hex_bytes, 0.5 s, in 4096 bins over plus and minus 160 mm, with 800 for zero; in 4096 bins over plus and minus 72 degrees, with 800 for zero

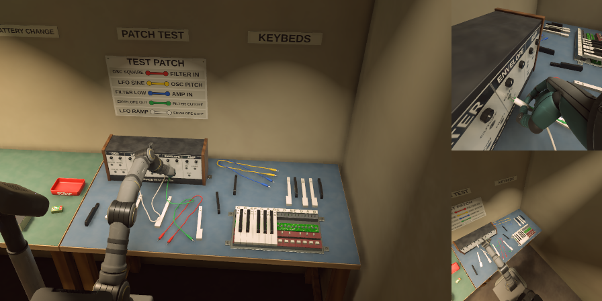R -266 1165 1450, -24 79 57, 94 34 -7, 0, tips 15 29 90, 16 45 92, 5 38 52. Base. Camera 1244, 0 58 81, 100 0 0

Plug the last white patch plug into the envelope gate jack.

8537FF7C3800800800FFF8078257DA80B7DA7DA800800800800800800
